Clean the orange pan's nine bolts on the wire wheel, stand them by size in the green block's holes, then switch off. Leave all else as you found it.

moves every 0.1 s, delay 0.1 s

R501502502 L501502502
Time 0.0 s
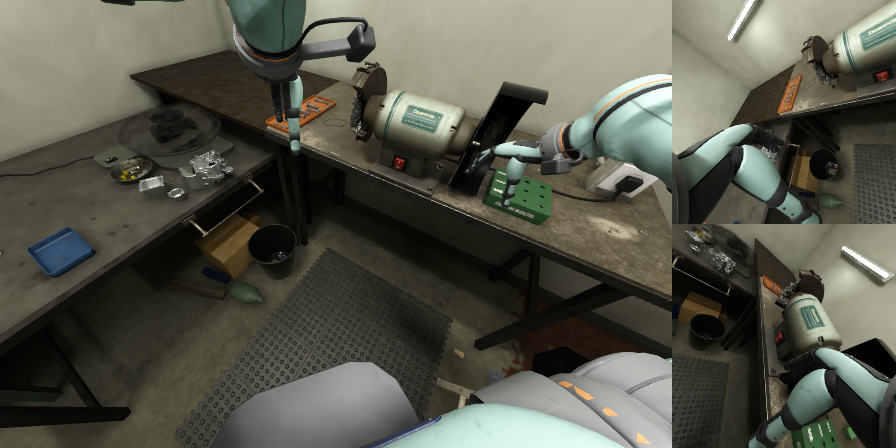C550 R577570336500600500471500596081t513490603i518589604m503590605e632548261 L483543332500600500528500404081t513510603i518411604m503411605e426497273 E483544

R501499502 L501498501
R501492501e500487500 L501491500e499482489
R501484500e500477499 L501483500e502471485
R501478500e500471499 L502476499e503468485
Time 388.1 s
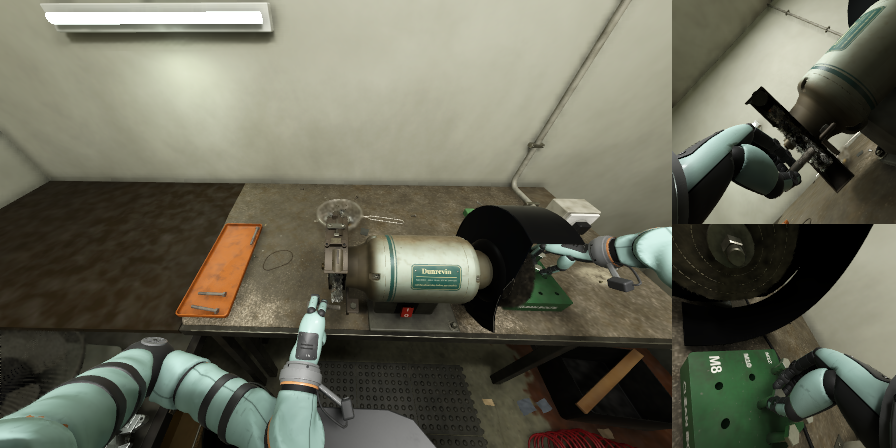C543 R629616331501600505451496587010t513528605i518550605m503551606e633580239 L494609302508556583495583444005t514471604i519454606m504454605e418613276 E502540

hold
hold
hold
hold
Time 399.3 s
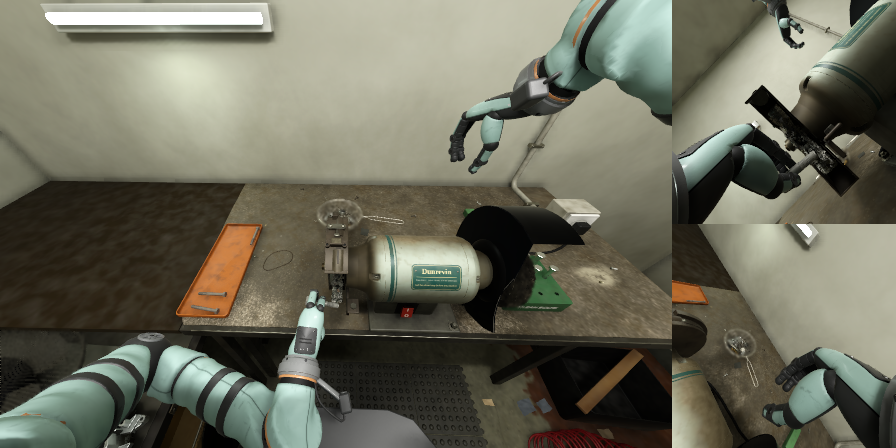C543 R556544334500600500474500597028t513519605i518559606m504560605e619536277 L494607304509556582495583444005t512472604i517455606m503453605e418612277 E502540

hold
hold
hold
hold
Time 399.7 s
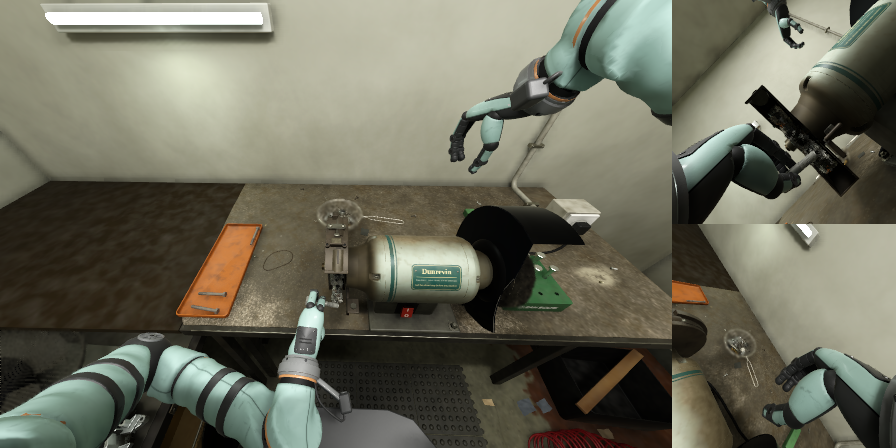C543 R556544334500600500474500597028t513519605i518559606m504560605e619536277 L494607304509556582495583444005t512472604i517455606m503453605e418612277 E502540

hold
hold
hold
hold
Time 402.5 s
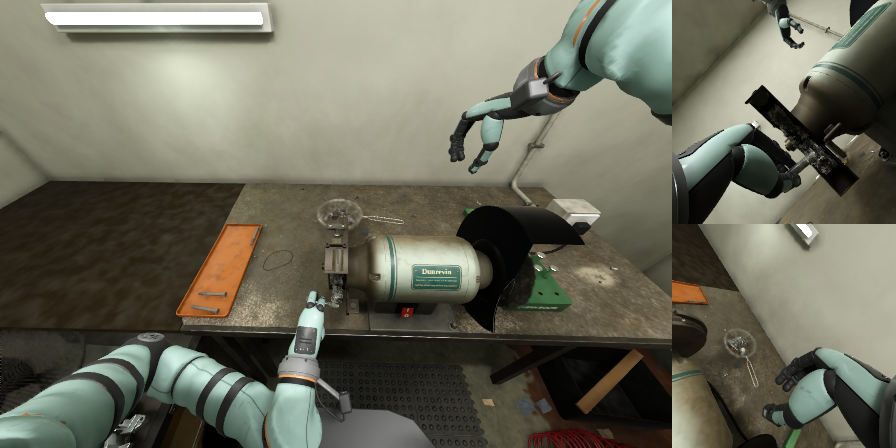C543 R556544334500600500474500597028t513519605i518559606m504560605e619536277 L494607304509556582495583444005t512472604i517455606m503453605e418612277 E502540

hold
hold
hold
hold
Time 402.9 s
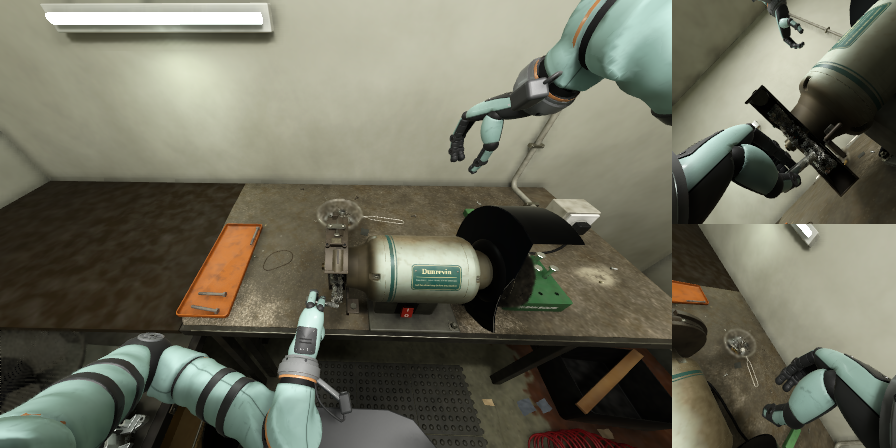C543 R556544334500600500474500597028t513519605i518559606m504560605e619536277 L494607304509556582495583444005t512472604i517455606m503453605e418612277 E502540

hold
hold
hold
hold
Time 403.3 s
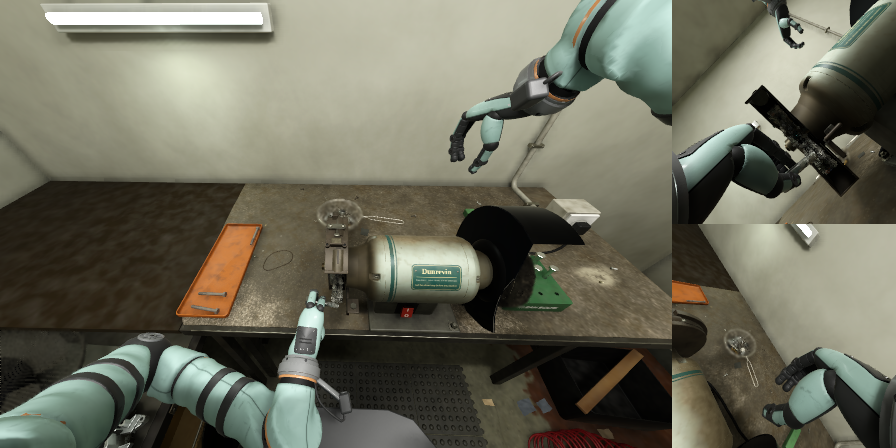C543 R556544334500600500474500597028t513519605i518559606m504560605e619536277 L494607304509556582495583444005t512472604i517455606m503453605e418612277 E502540

hold
hold
hold
hold
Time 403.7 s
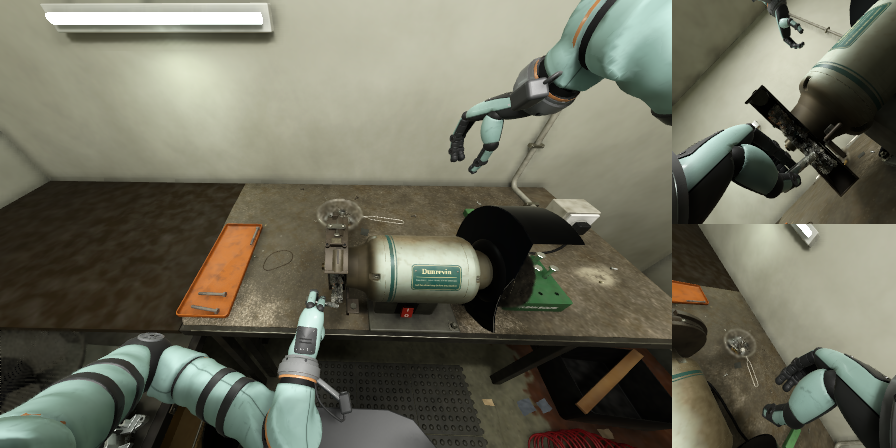C543 R556544334500600500474500597028t513519605i518559606m504560605e619536277 L494607304509556582495583444005t512472604i517455606m503453605e418612277 E502540

hold
hold
hold
hold
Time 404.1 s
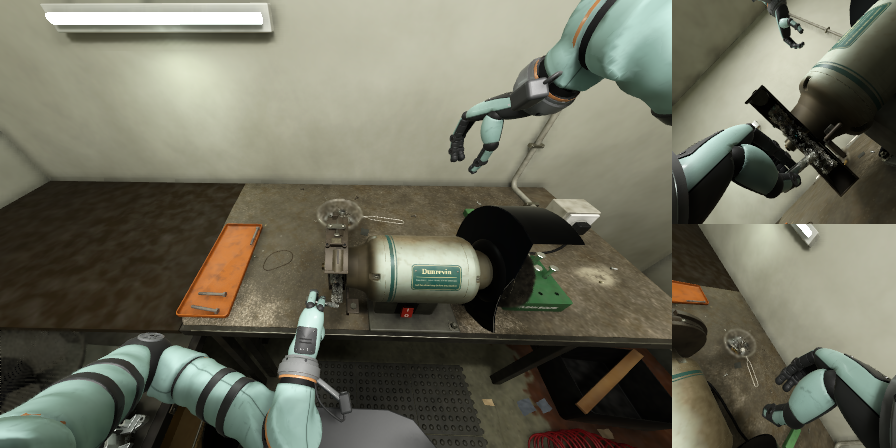C543 R556544334500600500474500597028t513519605i518559606m504560605e619536277 L494607304509556582495583444005t512472604i517455606m503453605e418612277 E502540

hold
hold
hold
hold
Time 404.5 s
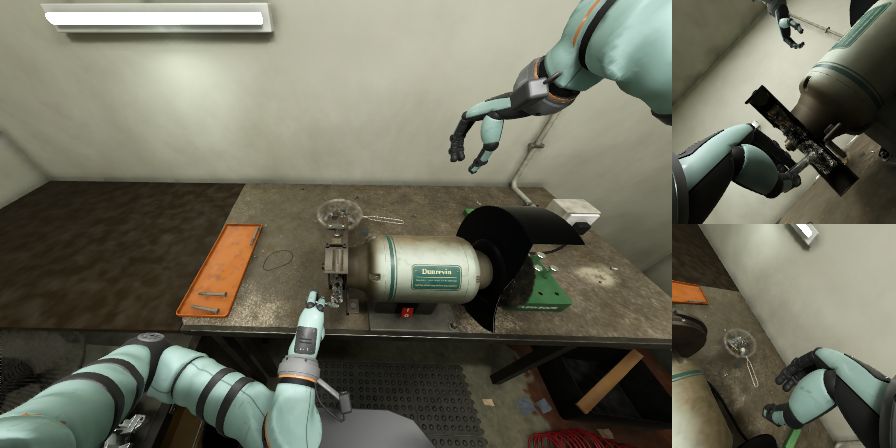C543 R556544334500600500474500597028t513519605i518559606m504560605e619536277 L494607304509556582495583444005t512472604i517455606m503453605e418612277 E502540

hold
hold
hold
hold
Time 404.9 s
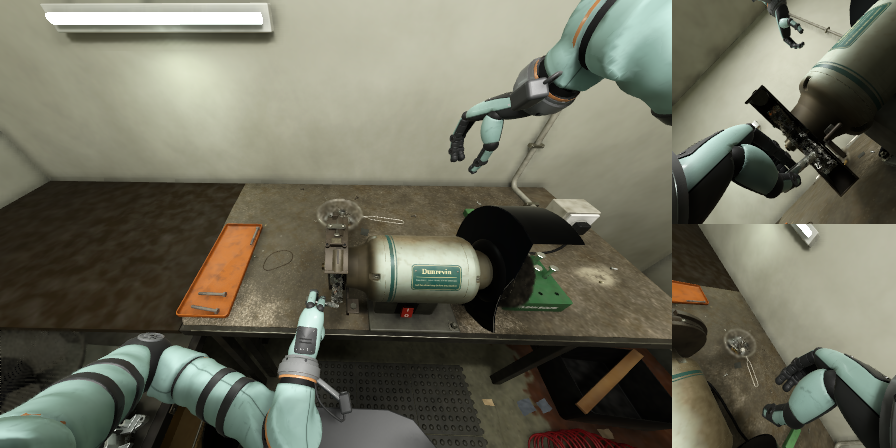C543 R556544334500600500474500597028t513519605i518559606m504560605e619536277 L494607304509556582495583444005t512472604i517455606m503453605e418612277 E502540

hold
hold
hold
hold
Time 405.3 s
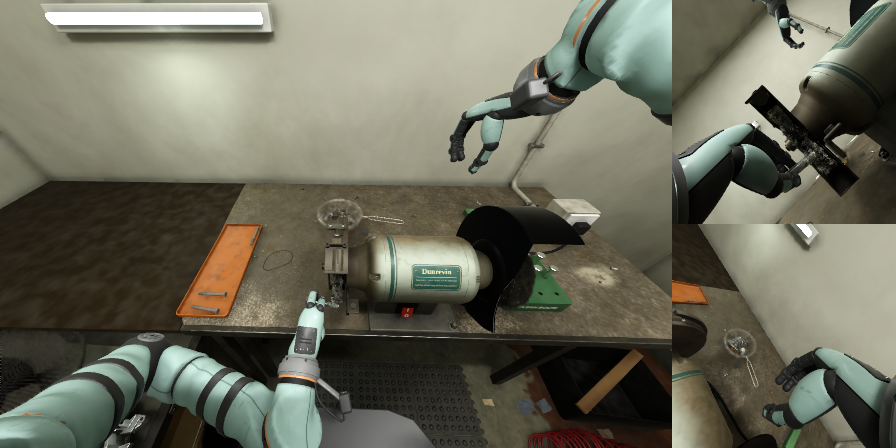C543 R556544334500600500474500597028t513519605i518559606m504560605e619536277 L494607304509556582495583444005t512472604i517455606m503453605e418612277 E502540

hold
hold
hold
hold
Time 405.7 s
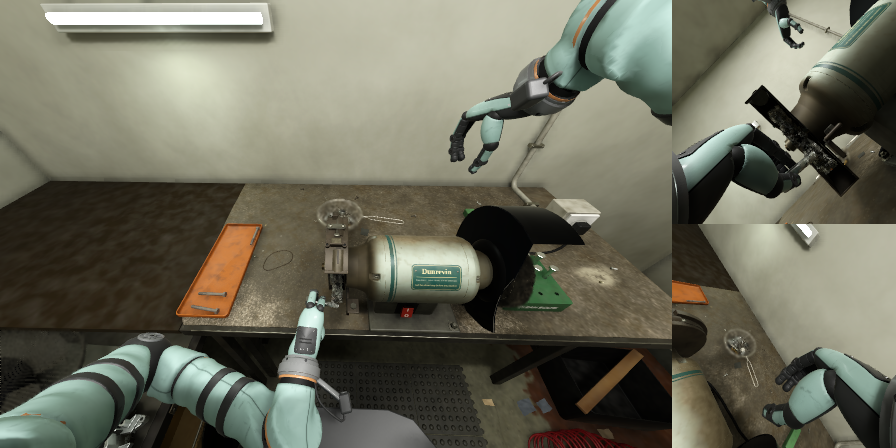C543 R556544334500600500474500597028t513519605i518559606m504560605e619536277 L494607304509556582495583444005t512472604i517455606m503453605e418612277 E502540

hold
hold
hold
hold
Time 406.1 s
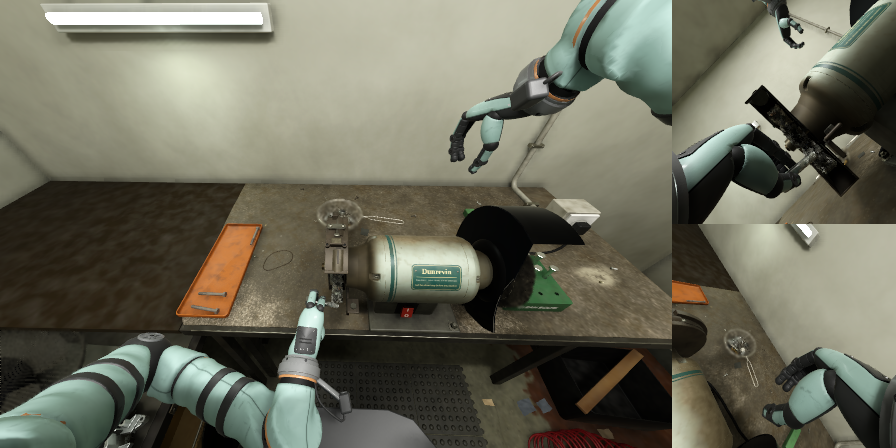C543 R556544334500600500474500597028t513519605i518559606m504560605e619536277 L494607304509556582495583444005t512472604i517455606m503453605e418612277 E502540

hold
hold
hold
hold
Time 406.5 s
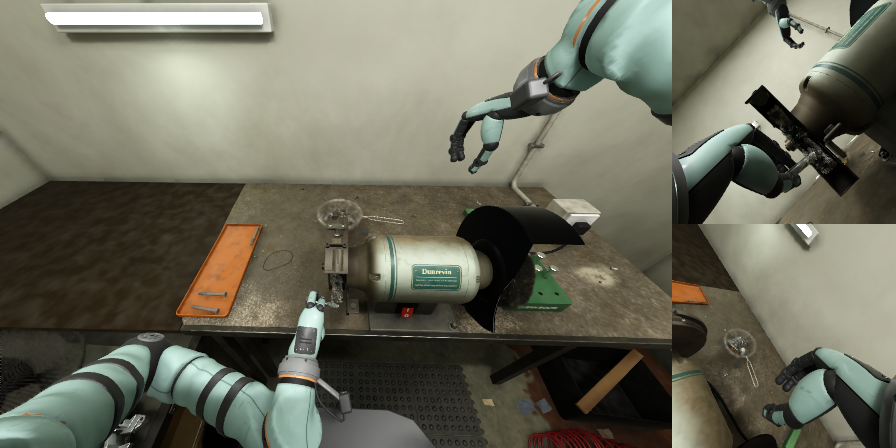C543 R556544334500600500474500597028t513519605i518559606m504560605e619536277 L494607304509556582495583444005t512472604i517455606m503453605e418612277 E502540

hold
hold
hold
hold
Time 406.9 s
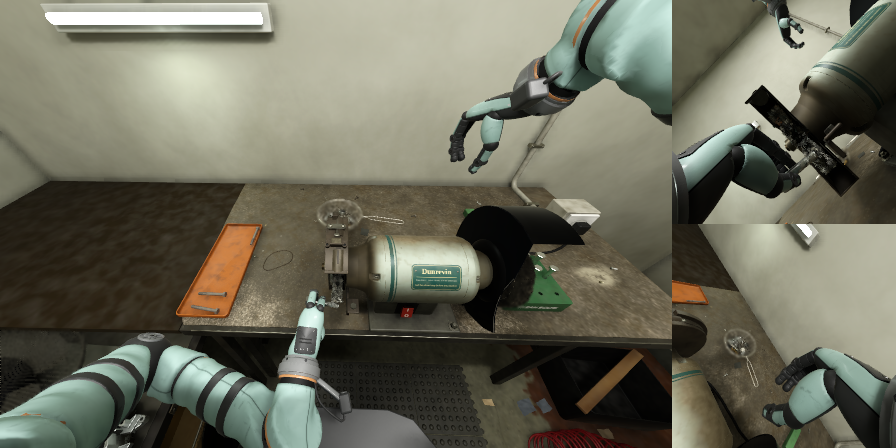C543 R556544334500600500474500597028t513519605i518559606m504560605e619536277 L494607304509556582495583444005t512472604i517455606m503453605e418612277 E502540

hold
hold
hold
hold
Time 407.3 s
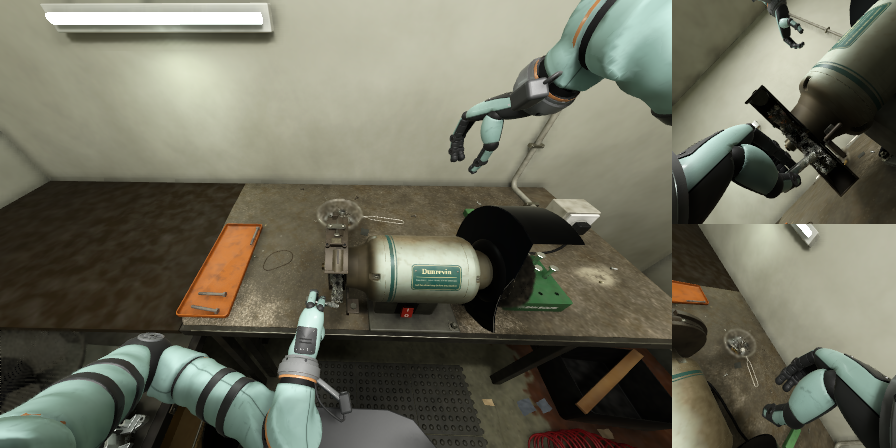C543 R556544334500600500474500597028t513519605i518559606m504560605e619536277 L494607304509556582495583444005t512472604i517455606m503453605e418612277 E502540

hold
Lt505482493i500508496
hold
hold
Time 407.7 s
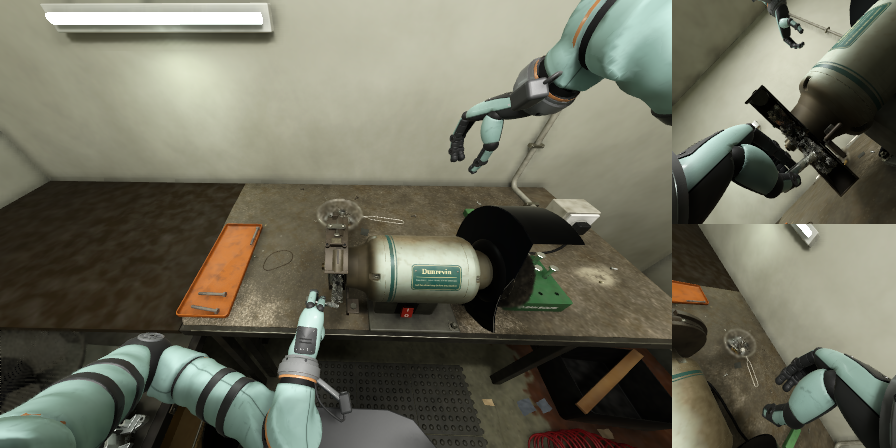C543 R556544334500600500474500597028t513519605i518559606m504560605e619536277 L494607304509556582495583444005t512472604i517455606m503453605e418612277 E502540

hold
Li499507497m501506497
hold
hold
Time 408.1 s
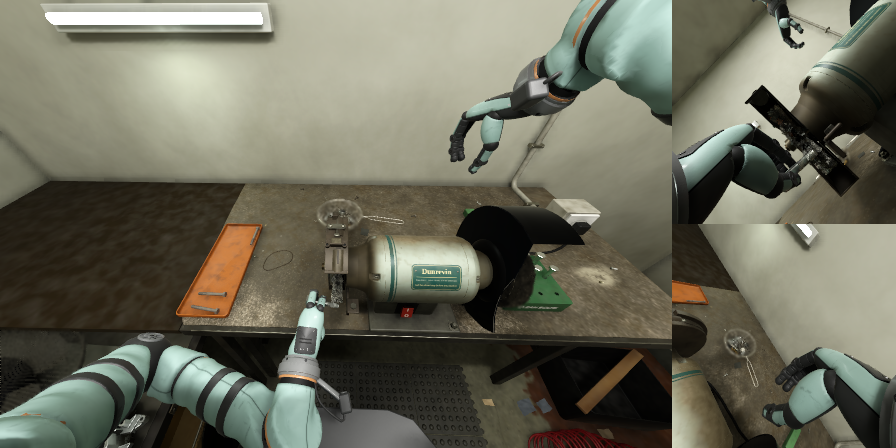C543 R556544334500600500474500597028t513519605i518559606m504560605e619536277 L494607304509556582495583444005t513471604i518455605m503453606e418612277 E502540

hold
L501501500
hold
hold
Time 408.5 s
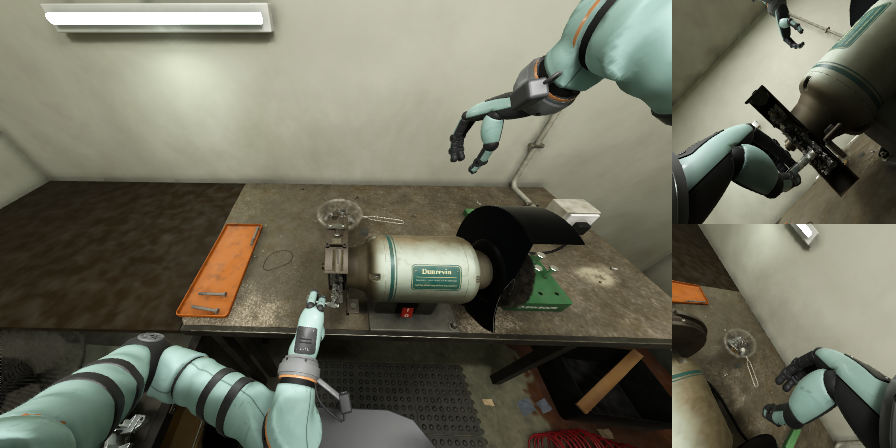C543 R556544334500600500474500597028t513519605i518559606m504560605e619536277 L494608304509556582495583444005t513471604i518454605m504453606e418612277 E502540

hold
hold
hold
hold
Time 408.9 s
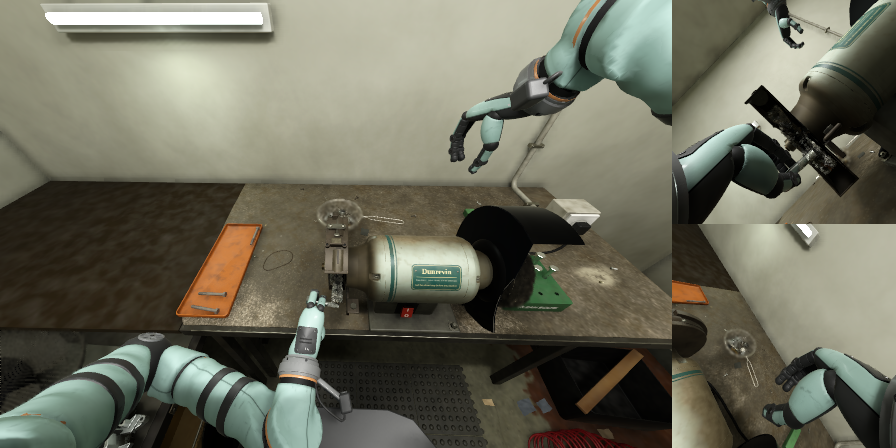C543 R556544334500600500474500597028t513519605i518559606m504560605e619536277 L494608304509556582495583444005t513471604i518454605m504453606e418612277 E502540

hold
hold
hold
hold
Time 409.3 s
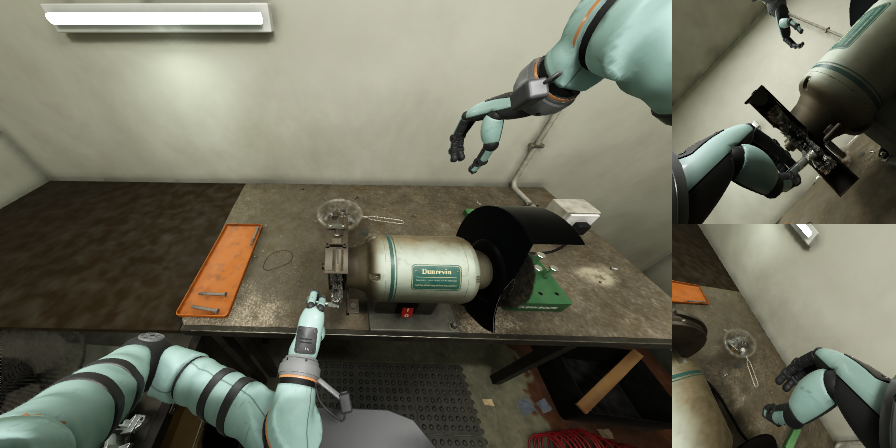C543 R556544334500600500474500597028t513519605i518559606m504560605e619536277 L494608304509556582495583444005t513471604i518454605m504453606e418612277 E502540

hold
hold
hold
hold
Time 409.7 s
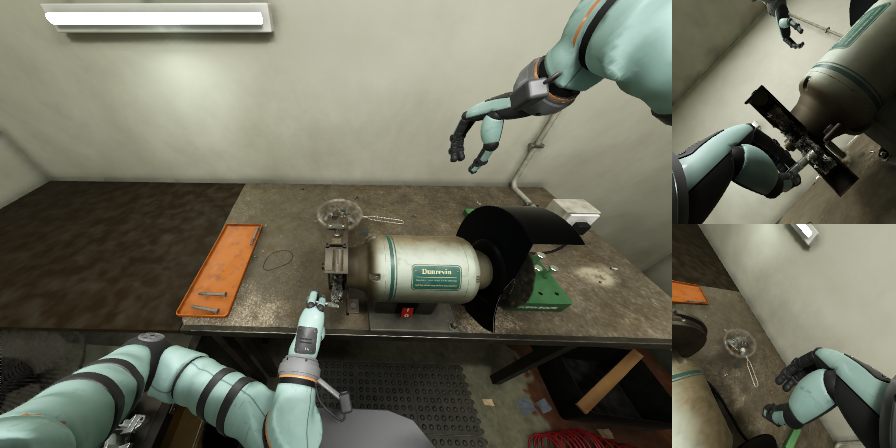C543 R556544334500600500474500597028t513519605i518559606m504560605e619536277 L494608304509556582495583444005t513471604i518454605m504453606e418612277 E502540

hold
hold
hold
hold
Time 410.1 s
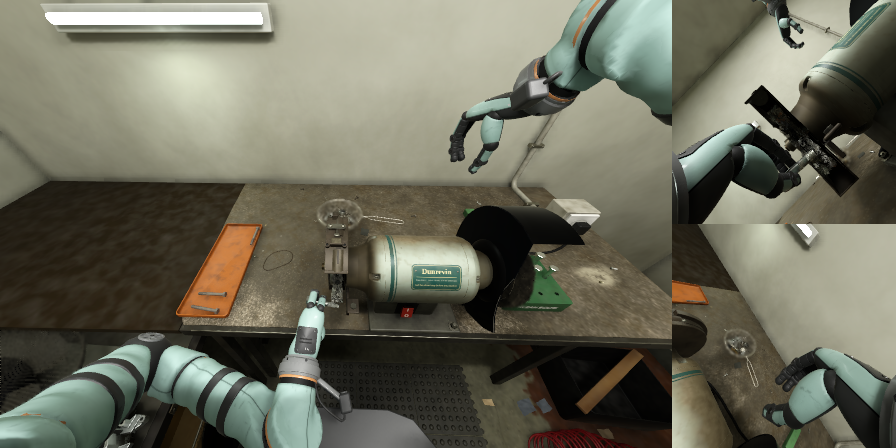C543 R556544334500600500474500597028t513519605i518559606m504560605e619536277 L494608304509556582495583444005t513471604i518454605m504453606e418612277 E502540

hold
hold
hold
hold
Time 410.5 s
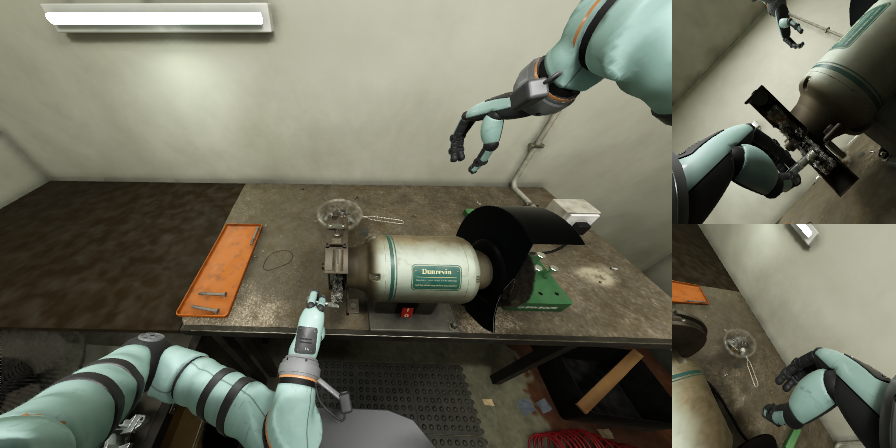C543 R556544334500600500474500597028t513519605i518559606m504560605e619536277 L494608304509556582495583444005t513471604i518454605m504453606e418612277 E502540

Lm500507496
hold
hold
hold
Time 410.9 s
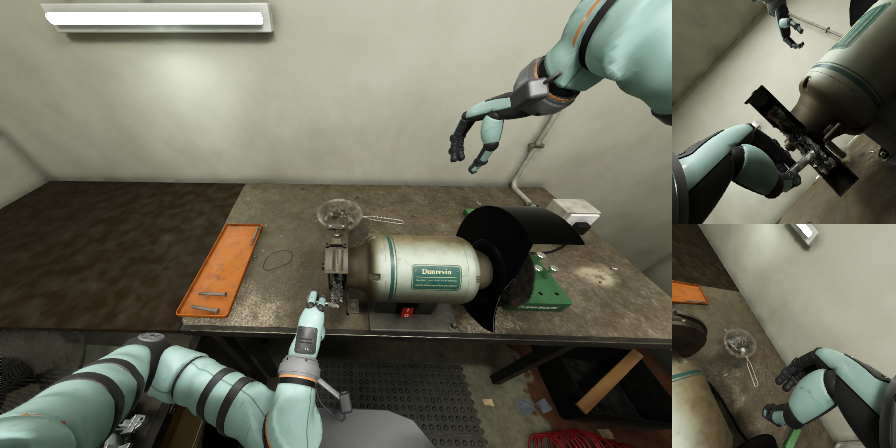C543 R556544334500600500474500597028t513519605i518559606m504560605e619536277 L494608304509556582495583444005t513471604i518455605m503453605e418612277 E502540

hold
hold
hold
hold
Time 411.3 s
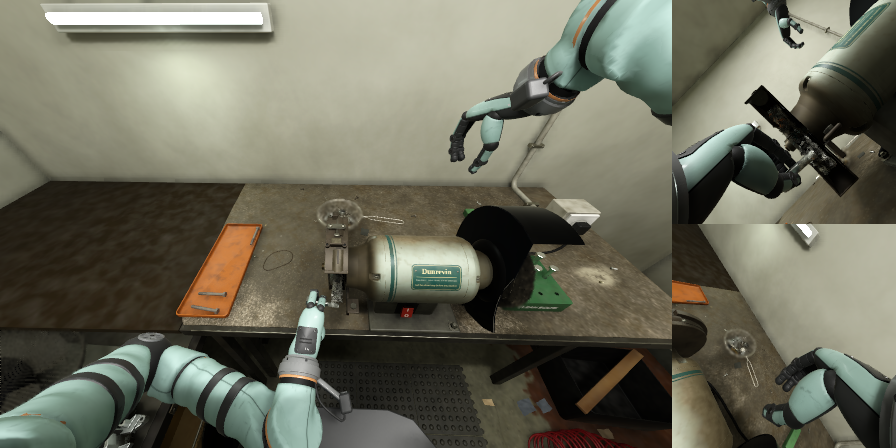C543 R556544334500600500474500597028t513519605i518559606m504560605e619536277 L494608304509556582495583444005t513471604i518455605m503453605e418612277 E502540

hold
hold
hold
hold
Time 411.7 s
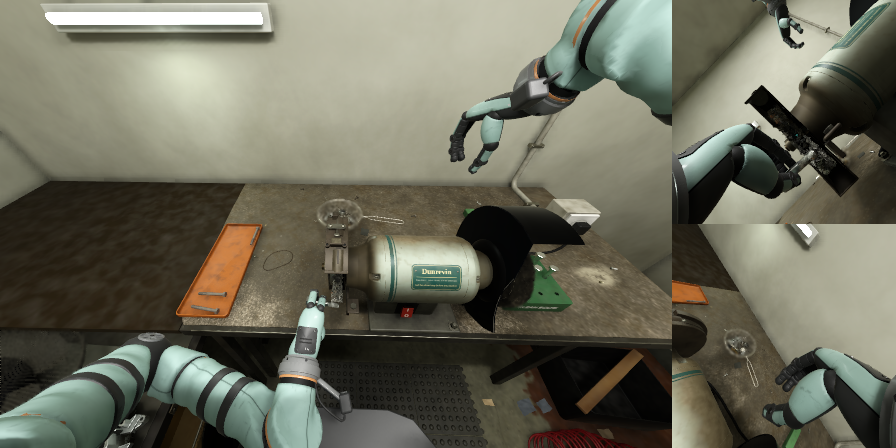C543 R556544334500600500474500597028t513519605i518559606m504560605e619536277 L494608304509556582495583444005t513471604i518455605m503453605e418612277 E502540

hold
hold
hold
hold
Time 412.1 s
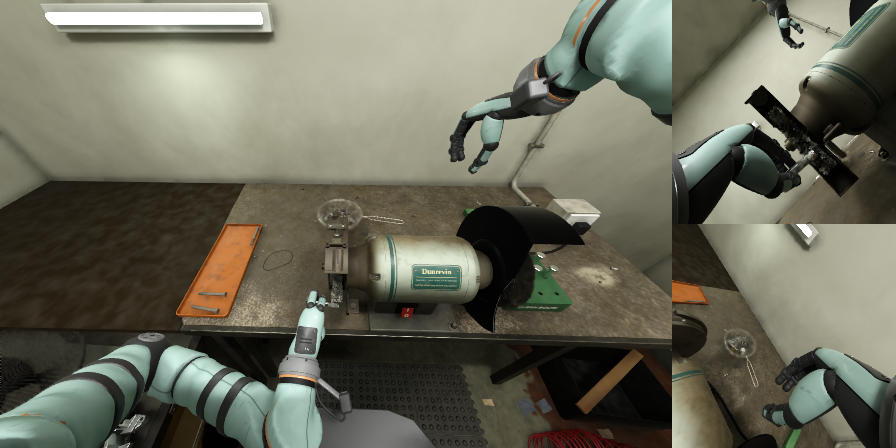C543 R556544334500600500474500597028t513519605i518559606m504560605e619536277 L494608304509556582495583444005t513471604i518455605m503453605e418612277 E502540

hold
hold
hold
L500501499
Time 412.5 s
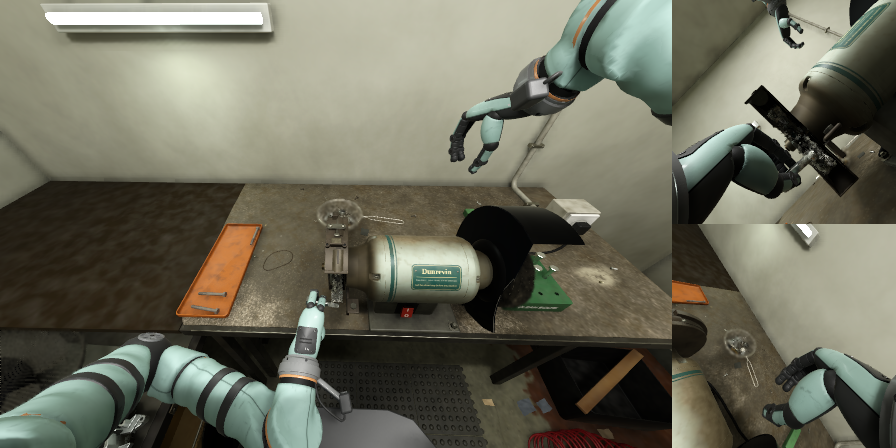C543 R556544334500600500474500597028t513519605i518559606m504560605e619536277 L494608304509556582495583444005t513471604i518455605m503453605e418612277 E502540

hold
hold
L501502498
hold
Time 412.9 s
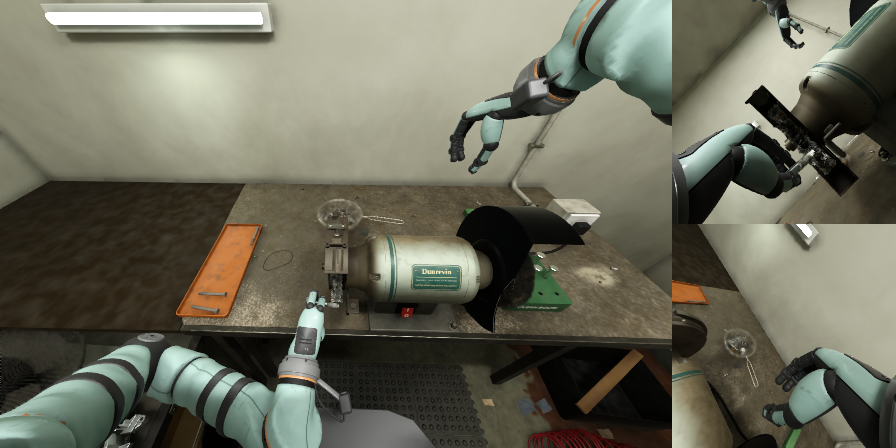C543 R556544334500600500474500597028t513519605i518559606m504560605e619536277 L494608304509556582495583444005t513471604i518455605m503453605e418612277 E502540

L500501498
L500502498
L500503497
L498503496
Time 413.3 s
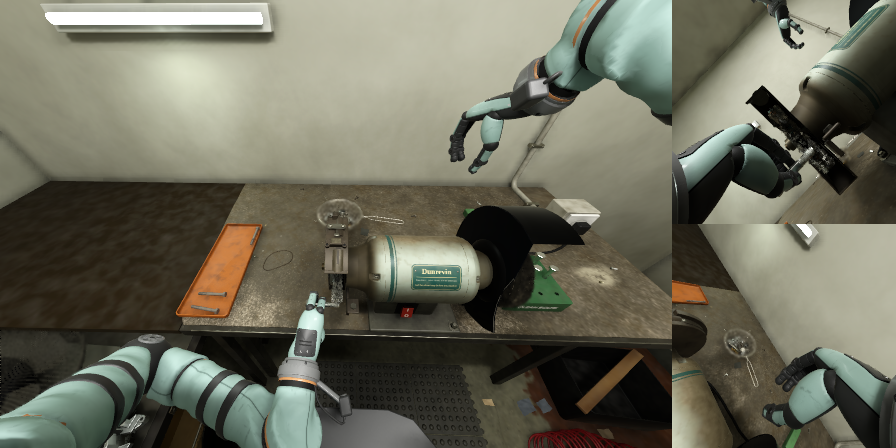C543 R556544334500600500474500597028t513519605i518559606m504560605e619536277 L494608303509556582495583444005t514471604i518454605m503454605e418612277 E502540

L492503495t502483494i500509497m500505498
R499501499 L487504495
R493501499 L482505499501500503500e483489503
R485501499500499500500 L480505506502501506500t500484494i498511496
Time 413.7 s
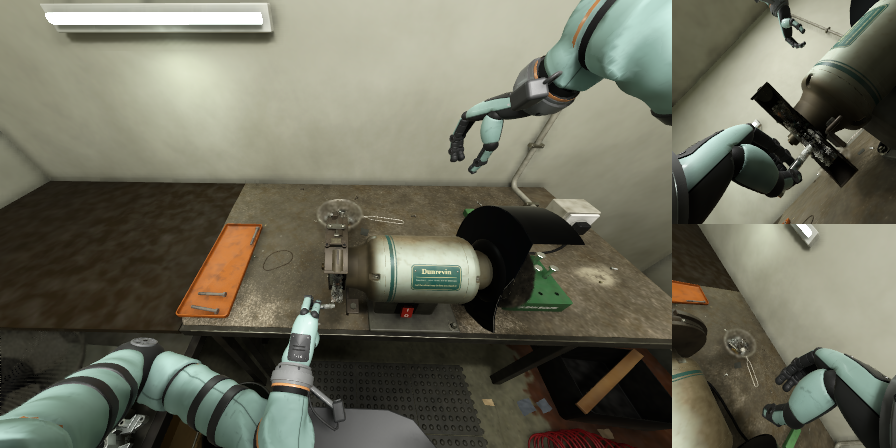C543 R556544334500600500474500597028t513519605i518559606m504560605e619536277 L490609302509556582495583444004t515470604i519452606m503454605e414612275 E502540

R473502499500497500500 L481504513503502512500
R461502499500497500500 L483502518505503517500
R451502499500496500500e467492529 L486500521506503521500
R445502499500495500500 L487497523506503524500
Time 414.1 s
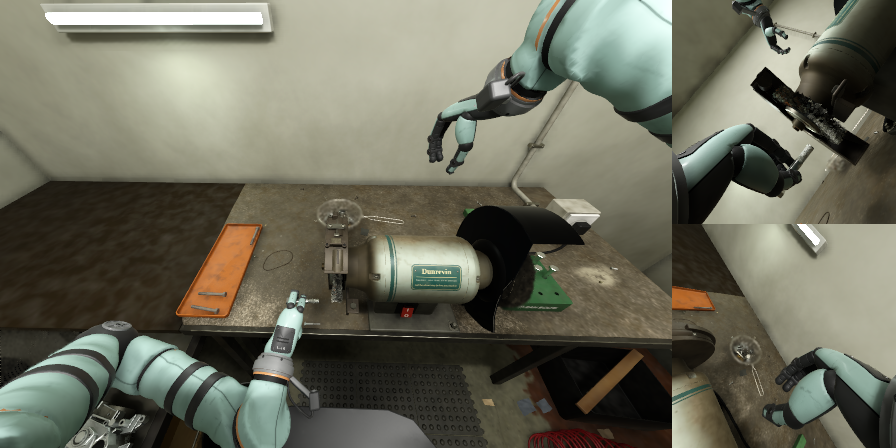C543 R544544334500600500471500596028t513519605i518559606m504560605e612535284 L482610307502552585479584449004t515470604i517452606m502454605e405602280 E502540

R442503499500495501500 L487495524506504525500t499484494i500512496m501504498e489453526
R442502499501495501500 L487494523506504524500e490449524
R442502499501495500500 L489490523506504524500e492448520
R443502499500495500500 L491487522506504524500e493447517
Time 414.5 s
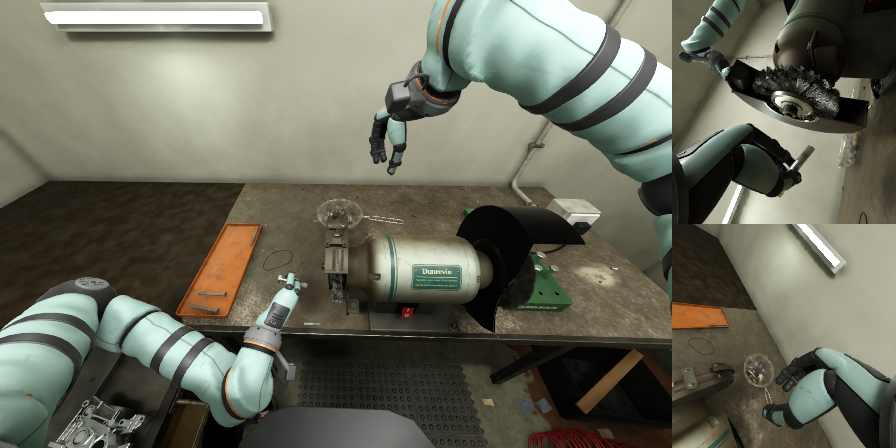C543 R519545334500600500464500593028t513519605i518559606m504560605e595532296 L476607318490542590447574460004t514470604i518453606m503454605e400583290 E502540

R444504499500495501500 L492484522506504524500
R447505500501496501500 L492482522506504524500
R453508502501498501500 L493481521506504525500
R460511503 L493480520506504525500e501441503
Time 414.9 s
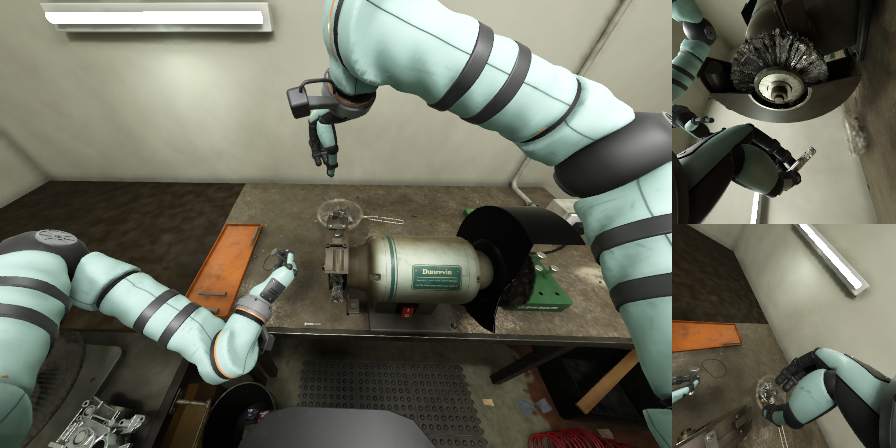C543 R495546335501600500458501591028t513519605i518559606m504560605e574530303 L471600328483527595420553470005t514470604i519453606m503453605e399563296 E502540

R466515504 L492478519506504524500e500440498
R470517506 L492477517506504524500e499443492
R472519507500501501500 L492478512505503522500e494454486
R473518506501502501500 L492478507504503519500e488465480
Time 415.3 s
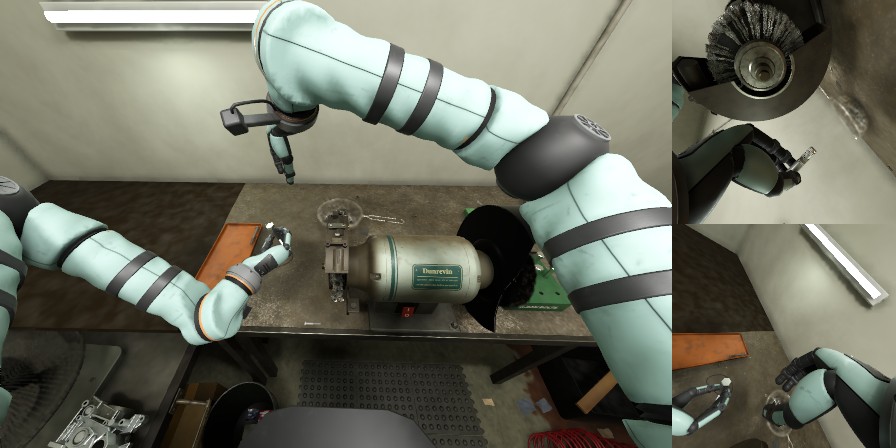C543 R478552337501600500457501590028t513519605i518559606m504560605e559532305 L467590337482511598404521480005t514470604i519453606m503453605e400540296 E502540

R475518505501502501500 L494483501503502514500e487476481
R479514505 L497487498502501508500e488484484
R486511504500501501500 L499494498501501504500e493488489
R492507502
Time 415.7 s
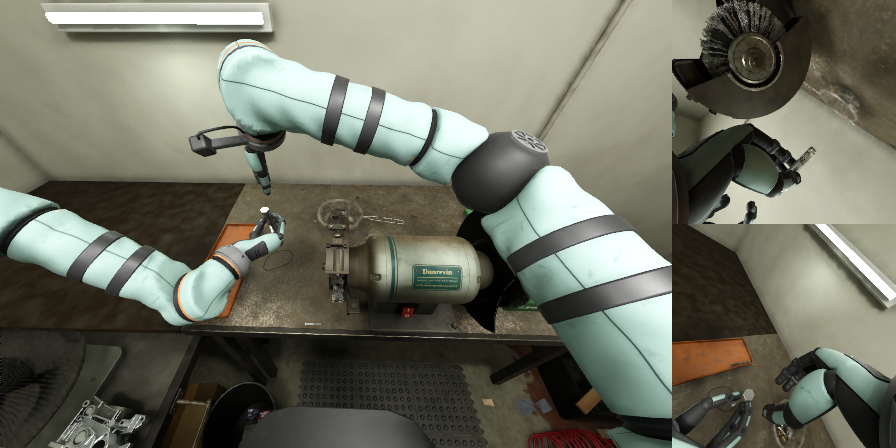C543 R467559340501600500459501591028t513519605i518559606m504560605e547536304 L465582339484503599401501483005t514470604i519453606m503453605e395532290 E502540

L502500499
hold
hold
hold
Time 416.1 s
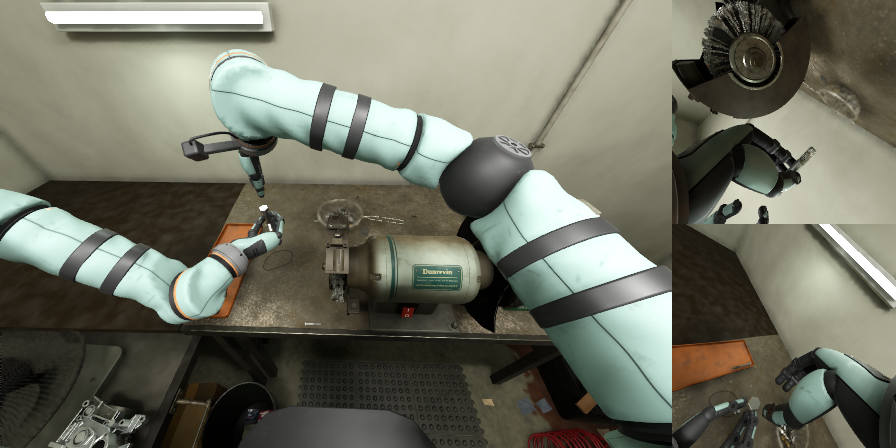C543 R464560340500600500460500592028t513519605i518559606m504560605e545537304 L464581339484502599401500484005t514470604i519453606m503453605e395531289 E502540

hold
hold
R502500499 L502500499t499484494
hold
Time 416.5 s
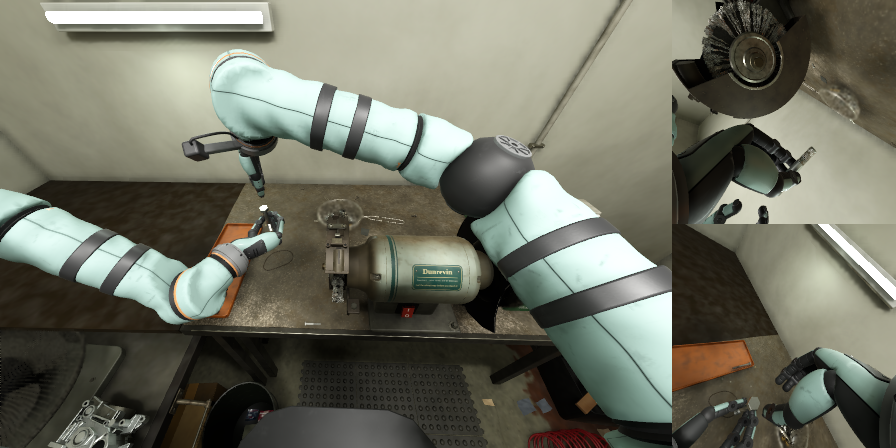C543 R464560340500600500460500592028t513519605i518559606m504560605e545537304 L464581339484502599401500484005t514470604i519453606m503453605e395531289 E502540

L502501499
hold
hold
Lm501507497
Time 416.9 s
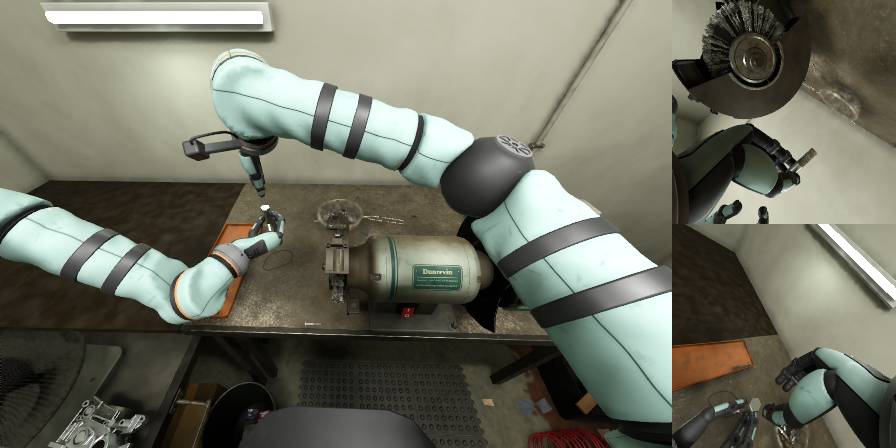C543 R464560340500600500460500592028t513519605i518559606m504560605e545537304 L465581339484502599401500484005t512470604i519454606m503452605e395531289 E502540

hold
hold
hold
hold
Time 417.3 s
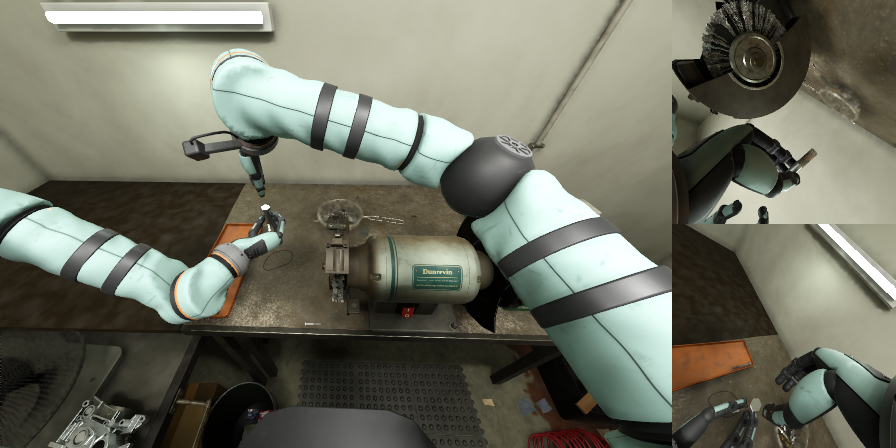C543 R464560340500600500460500592028t513519605i518559606m504560605e545537304 L465581339484502599401500484005t512470604i519454606m504452606e395531289 E502540

hold
hold
hold
Lt502484494
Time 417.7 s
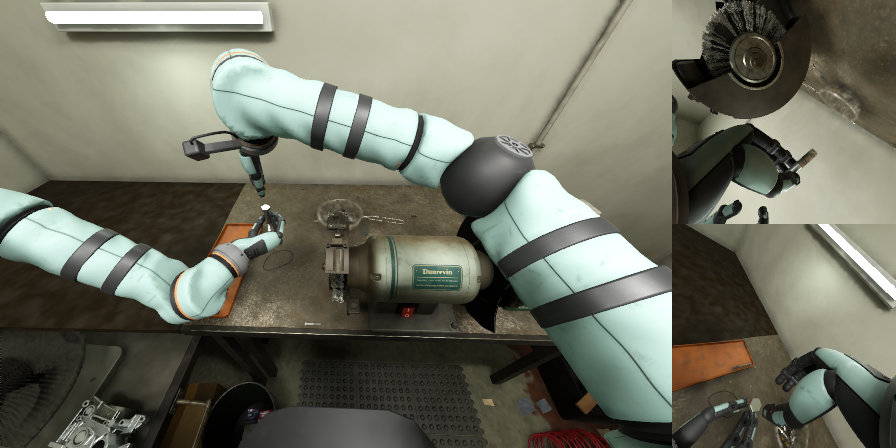C543 R464560340500600500460500592028t513519605i518559606m504560605e545537304 L465581339484502599401500484005t512470604i519454606m504452606e395531289 E502540

hold
hold
hold
hold
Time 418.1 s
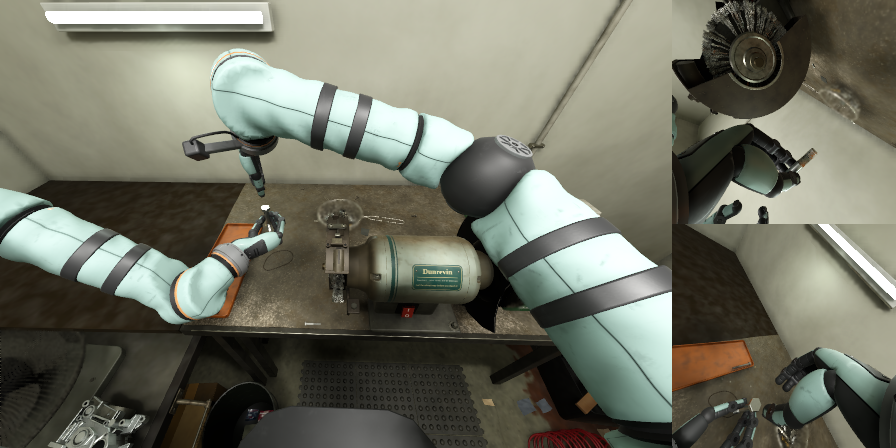C543 R464560340500600500460500592028t513519605i518559606m504560605e545537304 L465581339484502599401500484005t513470604i519454606m504452605e395531289 E502540

hold
hold
hold
hold
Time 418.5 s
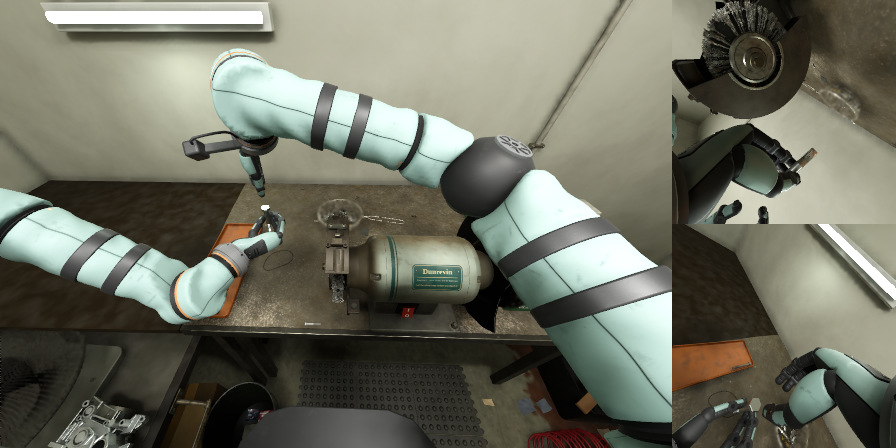C543 R464560340500600500460500592028t513519605i518559606m504560605e545537304 L465581339484502599401500484005t513470604i519454606m504452605e395531289 E502540

hold
hold
hold
hold
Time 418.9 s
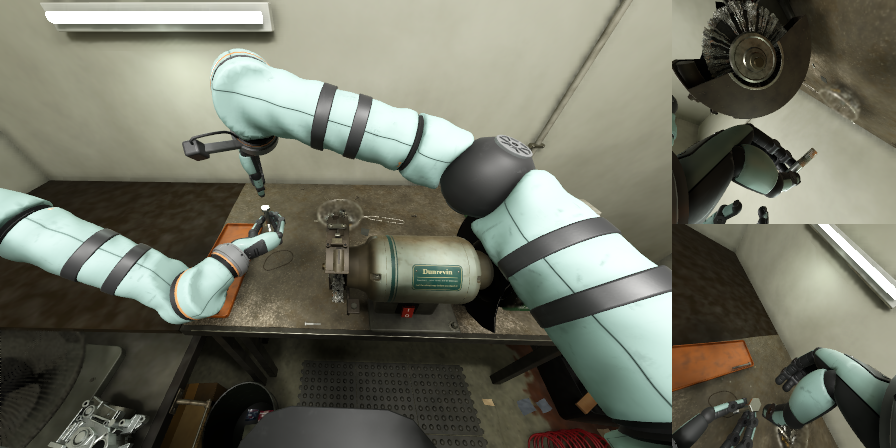C543 R464560340500600500460500592028t513519605i518559606m504560605e545537304 L465581339484502599401500484005t513470604i519454606m504452605e395531289 E502540

hold
hold
hold
hold
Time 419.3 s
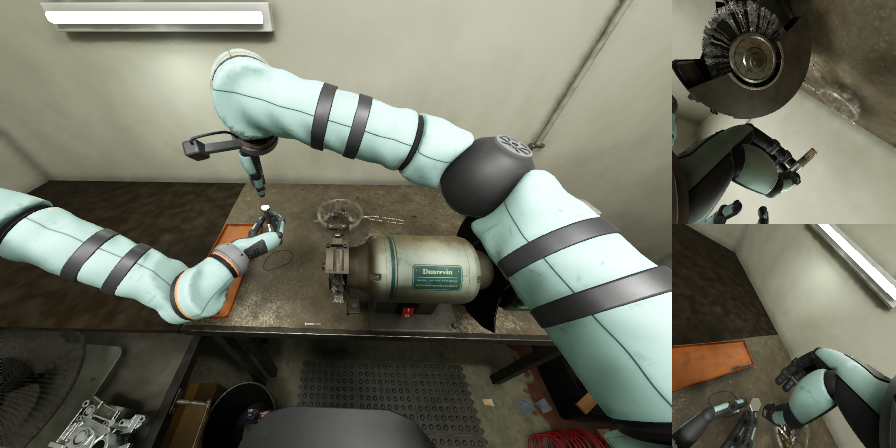C543 R464560340500600500460500592028t513519605i518559606m504560605e545537304 L465581339484502599401500484005t513470604i519454606m504452605e395531289 E502540

hold
hold
R501504499500503500500
R502508499499507501500
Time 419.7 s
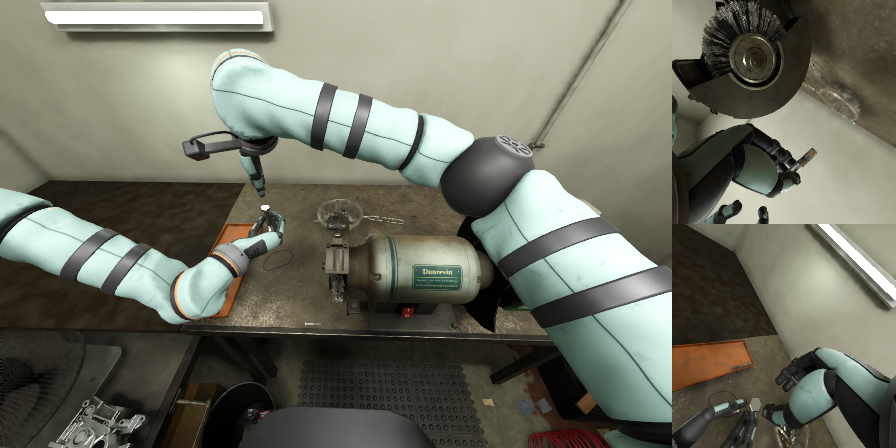C543 R464560340500600500460500592028t513519605i518559606m504560605e545537304 L465581339484502599401500484005t513470604i519454606m504452605e395531289 E502540

R502514499498512502500
R502519499498516503500
R501520499498514503500
R501518499498510502500
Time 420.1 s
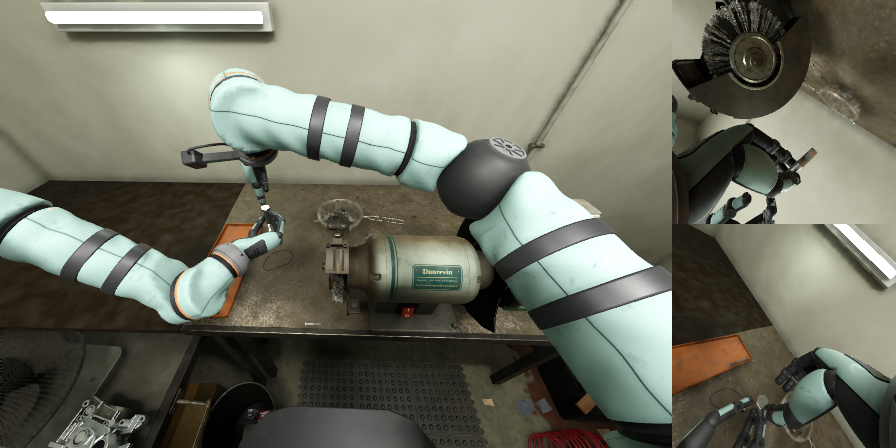C543 R464566340497600497476502597028t513519605i518559606m504560605e544538304 L465581339484502599401500484005t513470604i519454606m504452605e395531289 E502540

R501514499499506501500 Lt503484494i498511495
R501510499
R501507498
R501505498
